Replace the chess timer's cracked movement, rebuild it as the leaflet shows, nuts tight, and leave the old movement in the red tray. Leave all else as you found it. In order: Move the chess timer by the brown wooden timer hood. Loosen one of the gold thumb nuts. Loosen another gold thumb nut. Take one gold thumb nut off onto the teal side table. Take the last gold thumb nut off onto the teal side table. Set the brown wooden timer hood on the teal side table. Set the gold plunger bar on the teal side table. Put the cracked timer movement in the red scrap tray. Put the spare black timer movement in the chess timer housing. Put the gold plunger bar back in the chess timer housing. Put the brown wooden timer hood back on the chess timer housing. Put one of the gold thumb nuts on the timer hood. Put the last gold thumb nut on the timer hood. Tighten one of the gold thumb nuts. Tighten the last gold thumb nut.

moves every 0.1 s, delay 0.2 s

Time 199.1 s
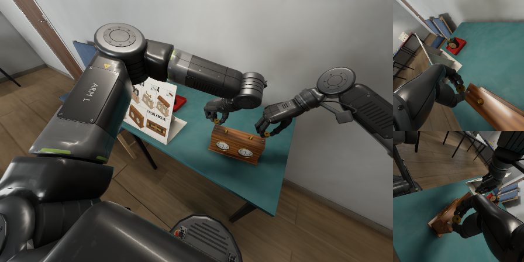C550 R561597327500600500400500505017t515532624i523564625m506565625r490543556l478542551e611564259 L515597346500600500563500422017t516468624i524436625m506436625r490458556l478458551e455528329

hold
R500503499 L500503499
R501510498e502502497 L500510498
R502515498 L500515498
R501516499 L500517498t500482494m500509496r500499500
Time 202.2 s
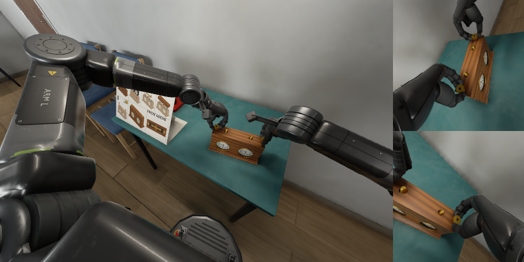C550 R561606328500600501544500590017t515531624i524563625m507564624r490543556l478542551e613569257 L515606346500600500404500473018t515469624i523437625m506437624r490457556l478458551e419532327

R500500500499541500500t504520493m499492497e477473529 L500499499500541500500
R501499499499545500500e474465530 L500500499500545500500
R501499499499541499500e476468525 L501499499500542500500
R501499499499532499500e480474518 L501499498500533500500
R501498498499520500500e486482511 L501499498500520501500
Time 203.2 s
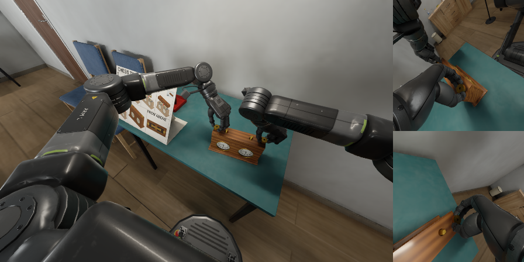C550 R561606327500600500600500509017t516531624i524563625m506564624r490543556l478542551e596553275 L516606346501600500426501568017t516469624i523436625m506437624r490457556l478458551e431554332

Rt502513496i499494498m500495498 Lt499488496i499505498m500505498
R501499499500499500500t500503500i500499500m500499500e500495500 Lt500497500i500501500m500501500
R501499499500498500500t500499500i500501500m500501500e500491500 L500499498500499500500t500501500i500499500m500499500
R501499498500497500500t500499500i500502500m500501500e501490499 L500499499500497500500t500501500i500498500m500499500
R500499498500494500500t500499500i500502500m500502500e501488499 L500499499500494500500t500501500i500498500m500498500
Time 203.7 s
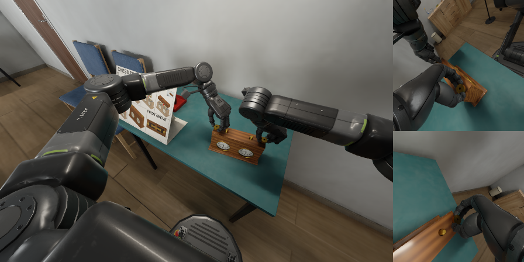C550 R561606327500600500600500509017t516531624i524563625m506564624r490543556l478542551e596552275 L516606346500600500426500568018t516469624i523436625m506437624r490457556l478458551e431554332

R500499499500486500500t500498500i500503500m500503500 L500499499500486500500t500502500i500497500m500497500
R500499499500476501500t500497500i500503500m500503500e514488489 L500499499500475500500t500503500i500497500m500496500
R501499498500464501500 L500498498500464500500i500498500m500498500
R501498498500457500500t500498500i500502500r500499502l500500502 L500498498500457500500t500502500m500498500r500500503l500501501e474482492
R500498498500458500500t500498500m500501500r500498506l501498505 L501498498500458500500t500502500i500499500r500501504l501502505
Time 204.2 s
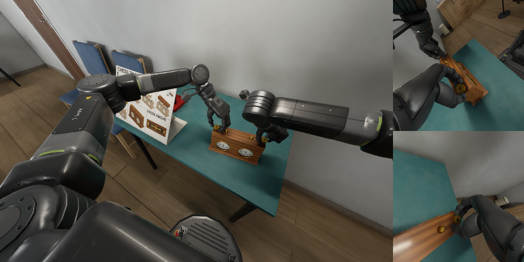C550 R561606327500600499595500530025t515527624i524567625m506567624r490543556l478542551e599546273 L515606346500600499413500550026t516473624i524432625m506433625r490457556l478458551e426553331

R500498499501462500500m501501501r500499504l500498503 L501498498500462500500t499502500r500502507l501503505e487476494
R501500499501463501500r500497504l501498505 L501500499500463500500r500501504l501501505
R501499499500464501500i500501500r500498504l500500503 L501499499500464500500m500499500r500500503l500501504e496492498
R501499499500465500500m500501500 L500499498500465500500m500499501r500500502l500500503
R500499499500464500500l500500502e517499476 L500499499500463500500r500500502
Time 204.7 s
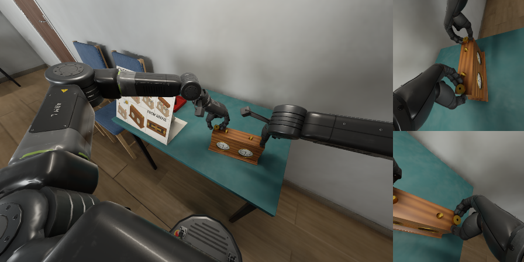C550 R561606328501600500551500586030t515524624i524569625m506569625r490541561l478540555e612544260 L516606346500600500402500480030t515476624i524431625m506431625r490459562l479461556e417543328

R500500499500459501500r500500502 L500498500501458500500
R501499499500457501500 L501498500501456500500r500501501
R501497500501459501500r500501501 L501498500500458500500
R501498500501462501500 L500499499500461500500r500501501
R500499500500464501500 L500499499500463500500e533499507
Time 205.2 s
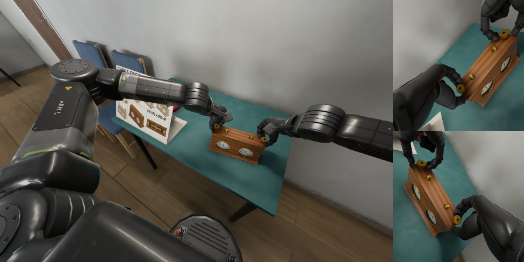C550 R561606327501600499483501598031t515524624i524570625m506570625r490539565l478540559e620543248 L515605346500600500438500422031t515476624i524431625m506430626r490459565l478461559e421543330

R499499500500464501500 L500500499500463501500
R499499500500464500500e496529509 L499500500500464501500
R500499499500460500500e492538514 L499500499500460501500
R500500498500454500500 L500499499499454501500e543498501
R499500499501456501500 L500499498499457501500e541488498
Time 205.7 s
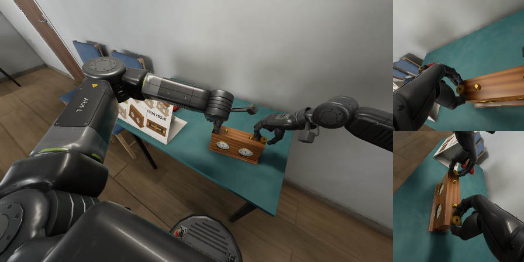C550 R561605328501600500425500566031t515524624i524570625m506570625r490540566l478540559e620550248 L515606346501600500501500400031t515476624i524431625m506430626r490460566l478461559e438544333

R499498500501465500500 L499499499500466501500e534479495
R499498499500478500500 L499498499500478501500
L499498499500490500500e510494498
R499500499500498499500
L499499499
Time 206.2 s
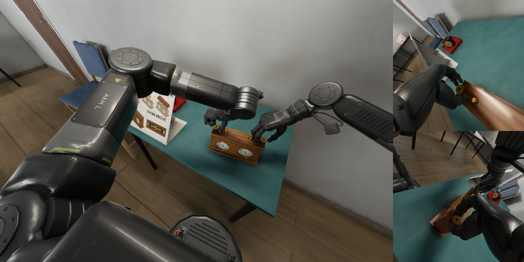C550 R561606327499600500400499507031t515524624i524570625m506570625r490540566l478540559e613559258 L515606346500600500562500421031t515476624i524431625m506430626r490460566l478461559e455539332

Ri500501500m500499500 Li500499501m500501500
R499499500500501500500t500505500i500495500m500495500 L499500499t500495500i500504501m500506500
Ri500490500m500495500 L499500499500501500500i500509500e501495499
R500499499500502500500m500495500 L499500499500502500500i500506500m500506500e502491498
R500499499500503500500t500499500i499496500m500495500 L500499499500503500500t500496500i500505500m500505500e501490498
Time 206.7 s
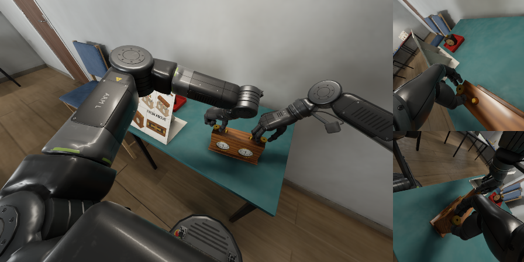C550 R561606327500600500400500505029t515525624i524569625m506569625r490540566l478540559e613558258 L515606346500600500563500423029t515475624i524431626m506432626r490460566l478461559e456538332

R500500499500503500500t500504499m500498499 L500499499500503500500t500496499i500503499m500502499e499494499
R500500499500503500500t501513497i499495498m500496498r500500498l501500499 L499499499500504500500t501488497i499507498m500505497r500500498l501500498e500496499
R500499499500509500500t502521494i499491497m499493497r500500497l501500497 L499499499500509500500t502481493i498510496m500509495r500500497
R499499499500518500500t502521493i498490496m499491496r500500497 L500499499500518500500t501483495i498509497r500500497l501499497
R499499500500529499500t502520493i498488496m499490496r500500497l500500498 L499499499500529500500t501487497i499507498m500506498r500500497
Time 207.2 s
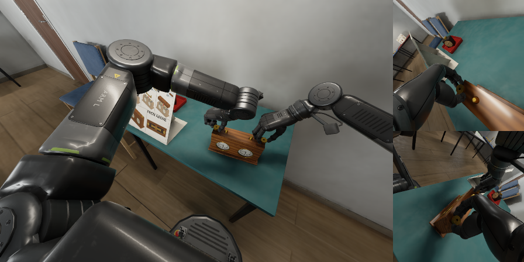C550 R561607328500600500400500510020t515529624i524563625m506564625r490540565l479540559e614559257 L515607346500600500559500420019t515471624i524437626m506437625r490460565l479461559e456535331

R499499500500540499500t502514496i498492498m500493498r500500497l500500498 L499498499500540499500t501488497r500500497l501500498
R499499499501544500500r500500497l500500498 L499498499500544499500r500500497l500500498
R499499499501542500500t501515496i498491498r500500497l500501498 L499499499500542500500r500500497l500500498
R499499499500541500500t501518495i498489497m500492497r500501497l500501498 L500499499500540500500t501485495i498509497m499508497r500499497l500500498
R499499500500540500500t502520493i498488496m500491496l500501498 L500499499500539499500t501482494i498510496m499509496l500499498
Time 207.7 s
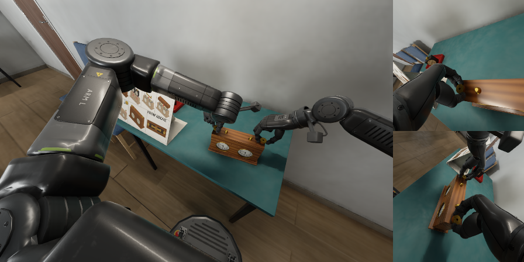C549 R561607328501600500421500561018t515530624i524563625m506563625r490540560l479540555e620556248 L516607346500600500508500400018t515470624i524437626m507437625r490460561l479460555e443534332

R500499500500540500500l500501498 L499499499500539499500t501484495i498510497r500499498l500499498
R500499500500540500500t503521493r499501499l500501498 L499498499500540500500t501488497i499507498m500506498r500499498
R500499500500541500500 L499498499500541500500t501486495i499508497m500507497l500499499
R500499499501541500500 L499499499500540499500t501484495i498510497m500508497r500499499
R500499499501538500500r500501499 L499499499500537499500t502482494i498511497m500509496r499498499
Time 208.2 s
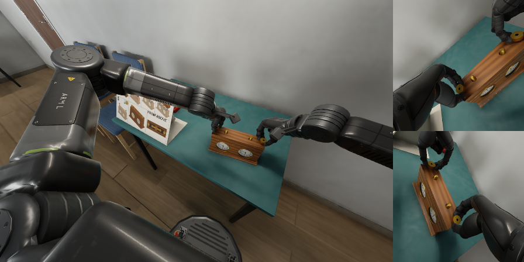C549 R561607328501600500474501597017t515530624i524562625m506563625r490541557l478541552e621552247 L516607346500600500445500416018t515470624i524437625m506437625r490459557l478459552e424536330

R500499500500535500500 L500498500500534499500
R500499500499533500500t502520493i498489496m500492497r500501499e482500526 L501498500500532500500i498511496
R500499499499533500500t502519494i498490497r500501499 L501498500500533500500e499520503
R500499499500535499500t502521493i498489496 L501498499500535500500t501484495i499509497m500508497e501536505
R500499499500536499500t502518494i498490497m500493497e476501526 L500498499500536500500t501481494i499510497e506542506
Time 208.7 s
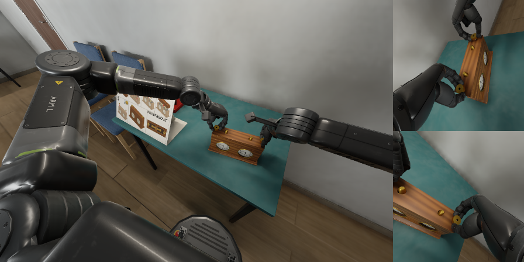C549 R561607328500600500546500589017t515530624i524562625m506562625r490542556l478542551e614554258 L516607346500600500403500474018t516470624i524438625m506437625r490457556l478458551e418538328

R499499499499541500500t502515495i499491497m500494497e472486528 L499498499500542500500
R500499499499545500500t502518495m499493497e468471528 L500498499500546500500
R500499499500540500500t503520494i498489497m499491497e469469523 L500498499500541500500i498511496m500509496
R500498499500531500500t503521493i497489496e475476516 L500498498500531500500
R500499498500517500500t503518494i498491497m500492497 L501498498500517500500
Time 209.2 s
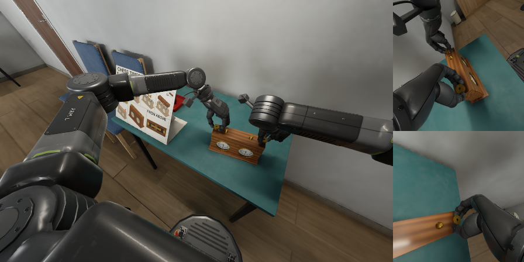C550 R561606327500600500593500537018t514530624i525562625m506563625r490543556l478542551e600547272 L515606346500600500410500544017t516470624i524437625m506437625r490457556l478458551e424553330

R500499498500506500500t503516495m500493497 Lt500488496i498508497m500506497
Rt503514496i499492497m500494497 Li498507498m500505498
hold
Rm500494498 L500498499
L500498499500501500500
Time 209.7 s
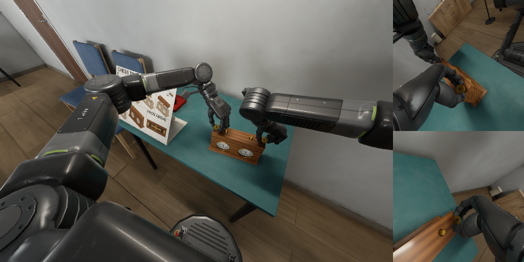C550 R561606327500600500600500509018t515530624i524562625m506563625r490543556l478542551e594542276 L515606346500600499426501568018t515471624i524438625m506437625r490457556l478458551e431554332

Rt501508498i499495499m500497499e498496501 L500498499500500500500t500493498i499504499m500503499
Rt500501500i500499500m500499500 Lt500499500i500501500m500501500
R500498499500498500500t500499500i500501500m500501500e498492500 L500498499501498500500t500501500i500499500m500499500
R500499499500497500500t500499500i500501500m500501500e500490498 L500498499501497500500t500501500i500499500m500499500
R500499499500492500500t500498500i500502500m500502500e502492497 L500499499500492500500t500502500i500498500m500498500
R500499499500484500500t500498500i500503500m500503500 L500499499500484500500t500502500i500497500m500497500
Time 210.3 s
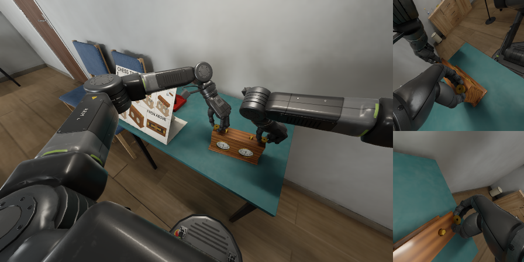C550 R561606327500600500599500510020t515529625i525563626m506564626r490543556l478542551e594539276 L515606346500600500426500567021t515472624i524437626m506436626r490457556l478458551e430554332

R501499499500474500500t500496500i500506500m500505500r500499502l500499501 L500499499500474500500t500504500i500496500m500496500
R501499499500463500500i499504500r500498506l501498505e522491481 L500499499500462500500t500502500i500496500m500496500r500501502l500501501
R501498499500457501500m500502500r500499505l500499504e529497475 L500499498500457500500r501503503l500500503
R501498498500458501500r500499503l501498504 L500498497500458500500r500501505l500501503e480480493
R501499498500462500500r500500502l501498503 L501499498500462500500r500501503l501502506
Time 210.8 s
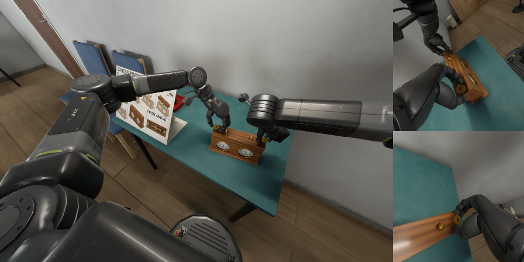C550 R561606327501600499589500546030t515525624i524569626m506569626r490542558l478541552e599536271 L516606346500600500406500535029t515476624i524432626m506431626r490457556l478458551e422552330

R501498499501464500500r500500502l501499503 L501498499500464499500r500500502
R500500499500464501500r500500502 L500500498500464500500t500501501r500499504l500500503e497497499
R500500499500464501500r500500502 L500498499500463500500r500499504l500500502
R501499499501461500500r500500502l500500501e517500475 L500499499500460500500r500500502
R501499499501459500500r500500502l500500501 L501498499500458500500r500501501
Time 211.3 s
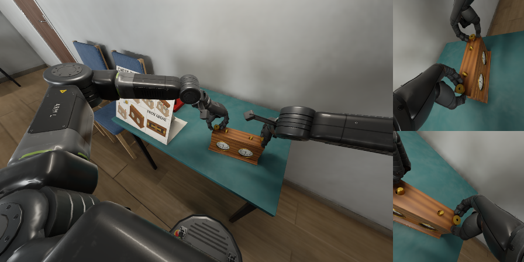C550 R561606328501600499537501593031t515524624i524569626m506570626r490541563l479539558e612536258 L515606346500600500406500466031t515476624i524431626m506430626r490459562l478461558e416545328

R501498499500459501500l500500501 L501499499500459500500r500501501
R501500499499462501500r500499501 L501500500500462500500
R501499500500466501500 L500499500500465500500r500501501
R500499500501467501500 L499499499500466501500l501500500
R499498500501466501500e504525500 L499500499500466501500r500500501e534499506
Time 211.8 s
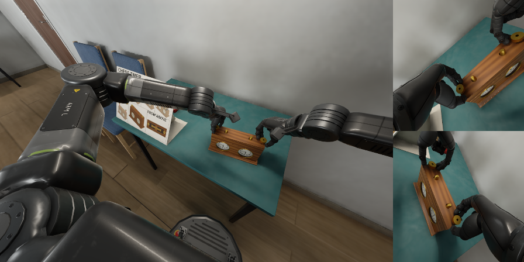C549 R561607328501600499467501594031t515524624i524569626m506570626r490541566l479539559e619537248 L516606346501600500451500413031t515477625i524431626m506430626r490459565l478461559e424546331

R499499499500466500500e503537503 L500499499500466501500
R500500498500464500500e498539509 L500499499500464501500
R500499499500459500500 L500499499500459501500e541498501
R499499499500456500500 L500500499500456501500e541486499
R498499500500462500500 L499499499500462500500e537479496
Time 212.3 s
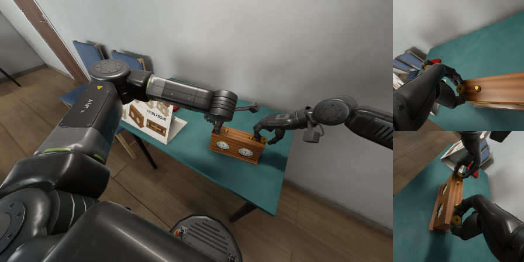C550 R561606327500600500419500558031t515524624i524569626m506570626r490540566l479539559e620549249 L515606346501600500512500401031t515477625i524431626m506430626r490460566l479461559e440546333

R499500499500473500500 L499499499500473500500e526480495
R499497499501486500500 L499497499500486500500
hold
hold
hold
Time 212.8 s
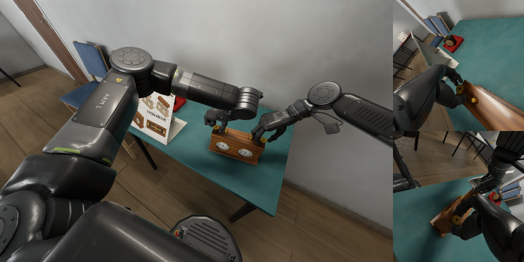C550 R561606327499600500400499505031t515524624i524569626m506570626r490540566l479539559e613555258 L515606346500600501563500422031t515477625i524431626m506430626r490460566l479461559e456539332

hold
R500500500500507499500t500501500i500498500m500498500 L500499500500508500500t500496500i500502500m500502500
R500500500500515499500t500505500i500494500m500495500 L499499500500515500500t500492500i500506500m500506500
R499499499500521500500i500494500m500495500 L498499500500520500500i500506500
R499498499500525500500t500505500i500494500m500495500 L499499499500525500500t500494500i500506500m500506500
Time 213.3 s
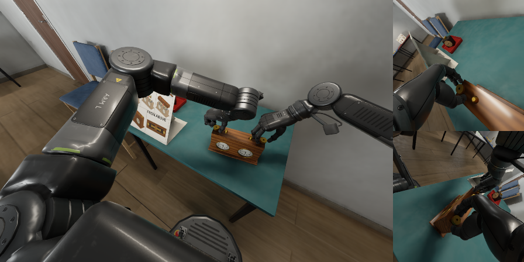C550 R561607328500600500401500512029t515525624i524568626m506569626r490540566l479539559e614555257 L516606346500600500557500418028t515475625i524432626m506431626r490460566l479461559e455539332

R499499499500533500500t500505500i500496500m500495500 L499499499500533500500t500495498i500502499m500501499e473492500
R499499500500541500500t500503499i499497499m500498499e512481481 L499499500500541500500t501488496i499505498m500504498r500500498l500500499
R499499500501542500500t501508497i499495498m500497498r500501498l500501498 L499499499500542500500t501481493i499508497m500508496r500500497l500500497
R499499499501538500500t502515495i498492497m500494497r500500497l501500497 L499499500500538499500t501478492i498510497m499510496r500500497
R500499499500536500500t503519494i498490497m500492497r500500497l501501497 L499498500500536499500r500500497l501500497e465499495
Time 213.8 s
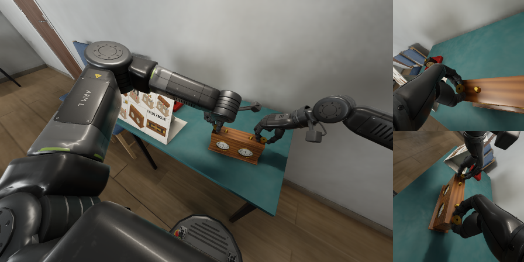C550 R561606328501600500424500564020t514529625i524563626m506563626r490540566l479539559e620550249 L515606346499600500503500400018t516470625i524437625m506436625r490460565l479461559e443535332

R499499500500536500500t503520493i498490496m500491496r500500497l501501497e500500500 L499498500500536499500r500500497
R499498500500538500500t503516495i499491497m500493497r500500497e499520505 L499498500500538499500r500500497l501499498
R500499500500539501500t502514496i499492497m500494497r500500497l500500498 L500499500500538499500i499511496r500500497l500500498
R500498500500540500500t503516495i499491497r500500497l500500498 L500498500500539499500e478498494
R500498500500540499500t503519494m499493497l500500498 L499498500500539500500r500499497l500500498
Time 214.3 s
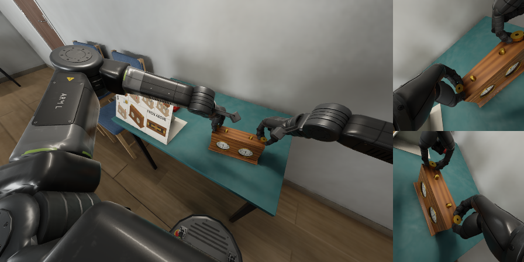C550 R561606328501600500473500596017t514530624i524562625m506563625r490540561l479540555e621547247 L515606346500600500446500416017t516468624i523437625m505437625r490460561l479460555e425536330

R500498500500537499500t503520494i498490497m499492497r500501497l500501498 L500498500500536500500
R500498500500534500500 L500498500500533499500e495500499
R500498500500533500500l500501499 L500498500500532499500i498510497r499499499l500499499e497511501
R500498499500534499500r499501499l500501499e479498526 L501498500501534499500e498530504
R500499499499535499500 L501498498500536500500e503543506
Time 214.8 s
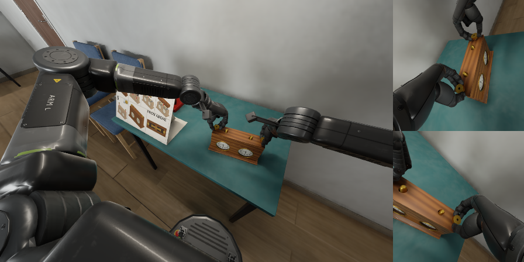C550 R561607328500600500544500590017t514531624i524562625m505563625r490541557l479541552e615550257 L515607346500600500404500473017t515469624i524437625m505437625r490459557l479460552e418536327

R500499499499538500500e474498527 L500498499500539500500t500479493r500499499l500499499e511542506
R500499499499543500500r500502499e468485529 L500499498500543500500
R500498499499545500500e466472527 L500498498500545500500
R500498499499538499500e468473522 L501498499500538500500
R500498499499527499500e476479514 L501498498500527500500
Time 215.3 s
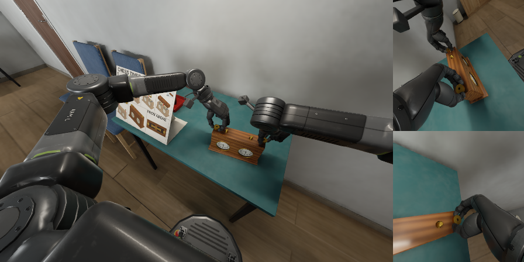C550 R561606328500600500591500541017t514531624i524562625m505563625r490543556l478542551e603547270 L515606346500600500409500541017t515469624i524438625m505437625r490458556l478458551e422553330

R500498498500514500500 L501498498500514500500
hold
hold
Rt505518494
Rt504513497i498493498m501495498
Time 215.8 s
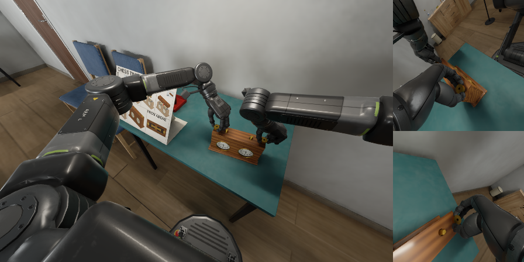C550 R561606327500600500600500509017t514531624i524562625m505563625r490543556l478542551e593538276 L515606346501600499427501568017t515469624i524438625m505437625r490458556l478458551e431555332

Rt504511497 Lt500481494i498509497m500508497r500499500
Rt501505499i499497499m500498499 Lt500491498i499504499m500504499
R500498499500499500500t499500500i501500500m499500500e497495501 L501498498501499501500t500501500i500499500m500499500r500501500
R500498500500498500500t499499500i501500500m499501500e497490500 L501498498501497501500r500501500
R501498499500497500500t500499500i500501500m500501500e498489499 L500498499501496500500t500501500i500498500m500498500
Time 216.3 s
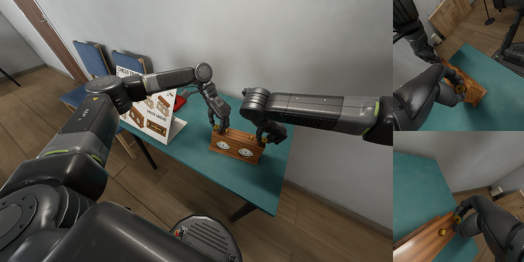C550 R561606327500600500600500509019t514530624i524563626m506564625r490543556l478542551e593538276 L515606346500600499427501568018t515470625i523437625m505437625r490457556l478458551e431555332

R501499499500490500500t500498500i500502500m500502500e503492496 L500499499500490500500t500501500i500498500m500497500
R501499499500481500500t500497500i500504500m500504500 L500498499500481500500t500503499i500496500m500496500
R501499498500470500500t501496500i500505500m500504500r500498504l500498504 L500499498500470500500t500504499i500495500m500496500r500500503l500502504
R500499498500460500500i499504500r500499503l500499503 L500500498501460500500t500503500m501497500r500501503l500501503
R500499498500456500500m501501500r500498506l501498505 L500499499501456500500r500501507l501502506e473482492
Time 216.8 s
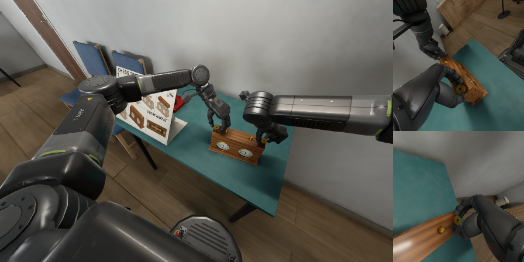C550 R561607328500600500595500530026t514526624i525566626m505568625r490543556l478542551e594534274 L516607346500600499414500551026t515474624i524433625m505433625r490458556l478458551e427555331

R501499498500459500500m501501500r500499504l500500503 L500498498500459500500
R501499499500462501500r500500504l500500503 L500498499499462500500l500500503
R501499499500464501500r500500502l500500502 L501499499500464500500r500500502l500500502
R501499499500465500500r500500502 L501499499500464500500r500500502e500499500
R500499499501464500500r500500502l501500501e519501476 L501498498500463499500
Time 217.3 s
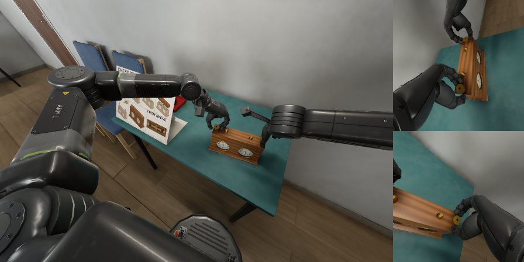C550 R561606328500600499550500586031t515524624i524569626m506570625r490541563l478540557e608533262 L515606346500600500402500481031t515476624i524430625m506430625r490459564l478461558e416547328

R500499499501461501500r500500502l501500501 L500499499500460500500l501500501
R500499499500459501500r500499501 L500498499500459500500r500500501
R501500499500461501500r500499501l500499501 L501499499500461500500
R501499499500465501500 L501499500501464500500
R501498499500468501500 L500500500500467501500e530498507
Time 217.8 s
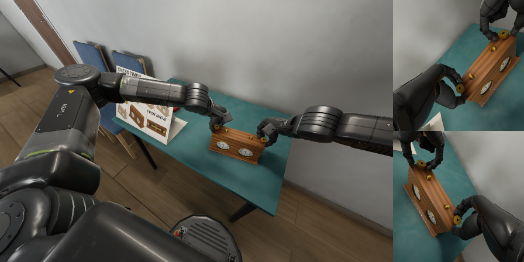C550 R561606328501600500483501599031t515524624i524569626m506570625r490541566l479540559e617534250 L515606346501600499437500422031t515476624i524430625m506430625r490459566l479461559e420546329

R500498500500468500500 L499499499500467501500
R499499500501467500500e505532501 L499499499500467500500
R499499499500466500500e504546504 L500499499500466500500
R501500499500463500500e498546510 L500499499500463501500
R500499499500456500500 L500499499499456501500e543494501
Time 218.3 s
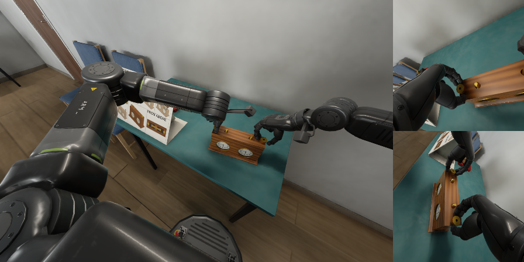C550 R561606328500600500431500572031t515524624i524569626m506570625r490540566l479539559e620540248 L515606346501600500493500400031t515476624i524430625m506430625r490459566l479461559e434546333

R499500499500455500500 L499500499499456501500e542482498
R498498499501463501500 L499499499500464501500e534477496
R498499499501475500500 L499499499500476501500e523483496
L499498499500488500500
R499498499500497499500
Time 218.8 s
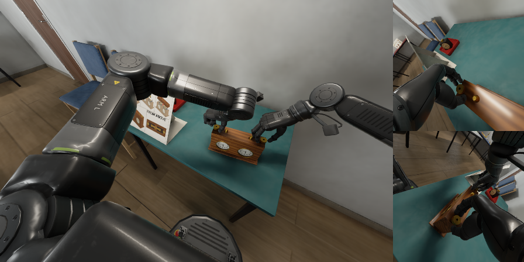C550 R561606327499600501401499511031t515524624i524569626m506570625r490540566l479539559e615555256 L515606346500600500558500419031t515476624i524430625m506430625r490459566l479461559e453541332

L499499499
R500499500
hold
hold
R499499499500501500500t500502500i500497500m500498500 L499500499500501500500t500497500i500502500m500502500e502495499
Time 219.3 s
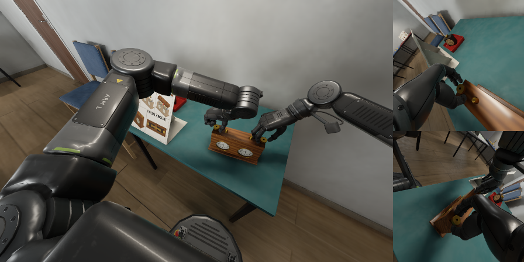C550 R561606328500600501400500505031t515524624i524569626m506570625r490540566l479539559e613555258 L515606346500600500563500423031t515476624i524430625m506430625r490459566l479461559e455540332

R499500499500502500500t500505500i500494500m500495500 L499500500500502500500t500494500i500507500m500505500e503490498
R499499499500502500500i500494500m500495500 L500499500500502500500i500504500e503491498
R499499499500502500500t500505500i500494500m500495500 L500499499500502500500t500495500i500505500m500505500e500494499
R499499499500503500500t501500500i500498500m500495500 L499499499500503500500t500501500i500505500m500505500e500495499
R499499499500505500500t501507498i499496498m500497498r500500499 L499499499500505500500t501496498i500502499m500502499
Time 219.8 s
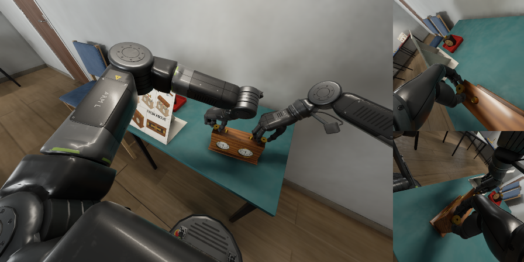C550 R561606327500600500400500507023t515528624i524565626m506566625r490540566l479539559e613555258 L515606346500600500562500421022t515472625i524435625m506434625r490459566l479461559e456536332

R500499499500513500500t502516495i499492497m500495497r500500497l501501498 L499499499500513500500t501487496i499505498m500504498r500500498l500500498
R500499499500522500500t502522493i498489496m499492496 L499499499500522500500t502478493i498508497m500507496r500500497
R500498499500534500500r500500497l501500497 L499498499500534500500t501479493i498509497m500508496r500500497l501500497
R499498500500542499500i498489497m499491497r500500497l500500498e513483479 L499498500500542499500i499510497m500509497r500500497
R499498500501542500500t504519494r500500497l500500498 L499498500500542499500r500500497l501500498
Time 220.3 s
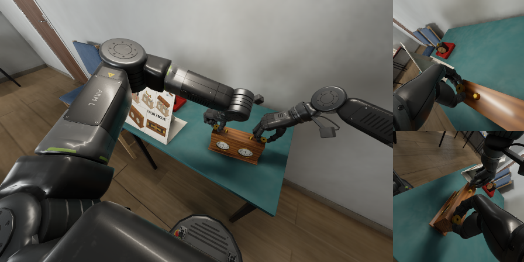C550 R561606327500600500405500532017t514530624i524563625m506563625r490540563l479540557e616555254 L515606346499600500540500408018t516469624i523436625m506437625r490459564l479461558e452535332

R499498500501540500500r500500497l500500498e506477488 L499498500500539499500r500500497l500500498
R499499499500537500500 L500499499500537500500m499509496r500500497l500500498
R499499499500537500500r500501497l500501498e500495499 L500498499500537500500
R500499500500537500500 L500498500500537499500r500499497l500499498
R500499500500538500500l500501498 L500498500500537499500
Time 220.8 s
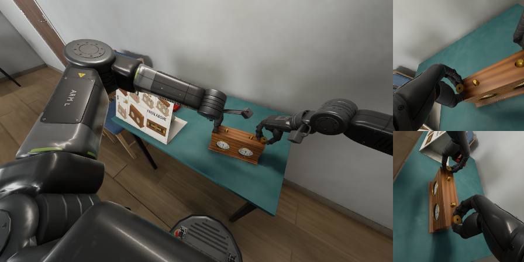C550 R561606327501600500450501586017t514530624i524562625m505563625r490540559l479540554e621545246 L515606346499600500468499405017t516469624i524437625m506437625r490460560l479461554e434534331

R500499500500540500500i498489496r500501498l500501498 L500498499500539499500e475502494
R500498500501540500500 L500498499500539499500t500481494r499499499l500499499
R500498500501538500500 L500498499500538499500
R500499500500534500500t504520493r499502499 L500498499500534500500
R500498499500533500500e481498525 L500498499501532500500r500499499l500499499
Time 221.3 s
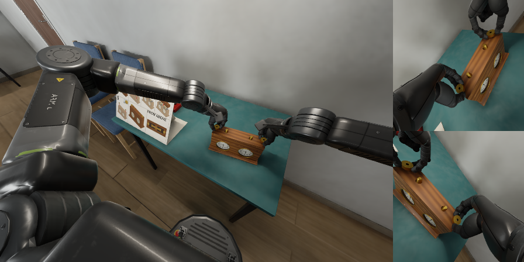C550 R561606328500600500517500599017t514530624i524562625m505562625r490542556l478541551e618546251 L516607346500600499415500447017t516469624i524437625m506437625r490458557l479459552e420536328

R500498499500534499500 L501498499501533499500e499521503
R500498500499535499500 L501498499500535499500e501535505
R500498500499536500500 L500498498500537500500e507544506
R500499499500541500500e473499527 L500498498500542500500e518539507
R500499498500546500500e466484528 L500498498500546500500
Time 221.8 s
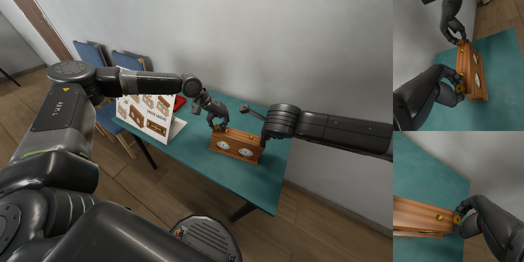C550 R561606328500600500571500570017t514530624i524562625m505562625r490543556l478542551e609546264 L516606346500600500400500505017t516469624i524437625m506437625r490457556l478458551e418544328

R500498498499541500500e468476523 L500498498500542500500
R500498498499532500500e472477517 L500498498500532500500
R500498498500518500500 L501498498500518500500
R500498498500507500500
hold
